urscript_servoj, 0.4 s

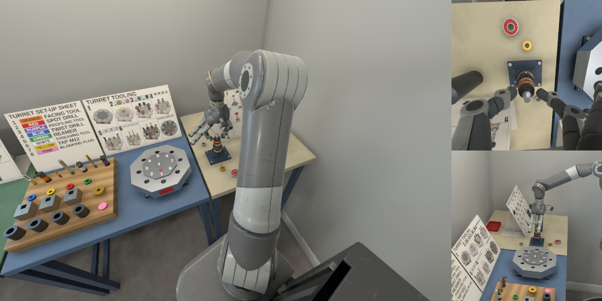R joints 51 27 30 95 -33 72 -108, 553 -256 997, 1 3 -100, 34 94 3, 38, tips 0 -31 175, 30 124 157, 0 29 178, -30 122 160. Torso joints 715. Base. Head -37 46. Camera 4 108 1585, 55 -42 -72, -61 -80 0
servoj([0.8912, 0.4766, 0.5172, 1.6649, -0.5712, 1.2591, -1.8847])
rq_move(192)
set_thumb([0.000, -0.031, 0.175])
set_index([0.030, 0.124, 0.157])
set_middle([0.000, 0.029, 0.178])
set_ring([-0.030, 0.122, 0.160])
set_torso([0.715])
set_base([0.000, 0.000, 0.0000])
set_head([-0.6500, 0.8108])

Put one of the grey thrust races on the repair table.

servoj([0.8877, 0.4848, 0.5153, 1.6697, -0.5719, 1.2457, -1.8745])
rq_move(195)
set_thumb([0.000, -0.029, 0.175])
set_index([0.030, 0.124, 0.158])
set_middle([0.000, 0.028, 0.178])
set_ring([-0.030, 0.126, 0.156])
set_base([0.000, 0.000, -0.0001])
